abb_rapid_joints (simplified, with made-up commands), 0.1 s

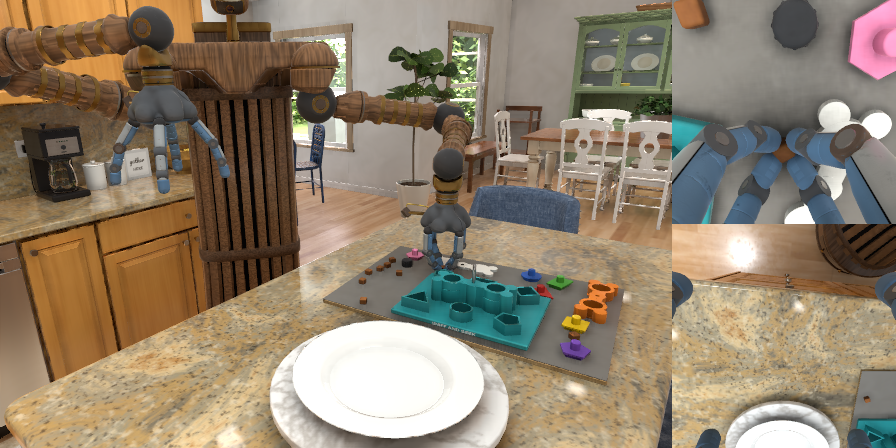R joints 47 104 -75 117 109 -96 -17, 570 -146 352, 0 0 -100, 0 100 0, 195, tips 0 -110 179, 109 0 179, 0 109 179, -109 0 179. L joints 94 83 -105 121 76 -81 43, 473 526 31, 0 0 -100, -97 -24 0, 14, tips 0 17 180, 17 0 179, 0 -17 180, -18 0 179. Torso joints 402. Base. Camera 1590 6 543, -93 18 -31, 20 98 -3
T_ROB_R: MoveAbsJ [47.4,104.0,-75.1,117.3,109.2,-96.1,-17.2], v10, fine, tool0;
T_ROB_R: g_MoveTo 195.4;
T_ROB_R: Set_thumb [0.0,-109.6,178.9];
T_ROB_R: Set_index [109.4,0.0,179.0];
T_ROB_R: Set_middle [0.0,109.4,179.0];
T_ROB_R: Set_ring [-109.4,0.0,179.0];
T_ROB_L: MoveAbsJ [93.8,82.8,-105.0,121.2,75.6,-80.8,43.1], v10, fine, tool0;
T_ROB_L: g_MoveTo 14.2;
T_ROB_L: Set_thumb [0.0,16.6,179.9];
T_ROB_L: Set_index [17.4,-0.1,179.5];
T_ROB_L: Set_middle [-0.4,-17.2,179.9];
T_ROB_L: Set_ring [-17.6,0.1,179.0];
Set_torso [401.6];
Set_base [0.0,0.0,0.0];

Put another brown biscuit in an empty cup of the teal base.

T_ROB_L: g_MoveTo 0.0;
T_ROB_L: Set_thumb [0.0,14.6,177.9];
T_ROB_L: Set_index [15.4,-0.1,177.5];
T_ROB_L: Set_middle [-0.4,-14.2,177.9];
T_ROB_L: Set_ring [-16.6,0.1,178.0];
